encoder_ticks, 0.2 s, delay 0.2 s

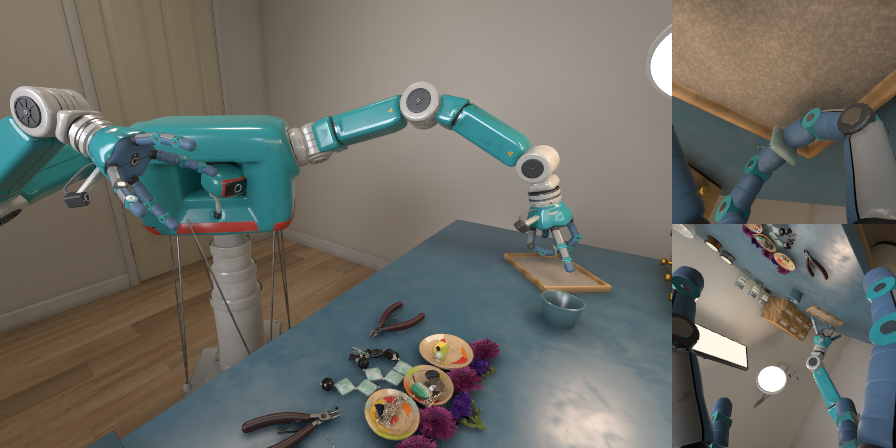R joints 78 29 -37 98 -104 62 102, 515 73 231, 25 84 -48, -91 37 17, 126, tips 0 -73 123, 72 0 123, 0 73 123, -72 0 123. L joints -64 130 8 55 -31 42 -154, 368 812 25, 13 32 -94, -38 -86 -35, 1, tips 0 9 110, 98 0 107, 0 -5 108, -96 0 109. Torso joints 278. Camera 990 261 333, -94 8 -33, 8 100 -1
2933,2377,1631,3159,870,2751,3211,126,0,-73,123,72,0,123,0,73,123,-72,0,123,1322,3529,2135,2677,1700,2525,299,1,0,9,110,98,0,107,0,-5,108,-96,0,109,278

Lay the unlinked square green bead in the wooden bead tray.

2934,2376,1630,3157,870,2751,3211,126,0,-73,123,72,0,123,0,73,123,-72,0,123,1312,3540,2119,2724,1679,2439,338,0,0,-3,100,98,0,107,0,12,90,-96,0,109,278
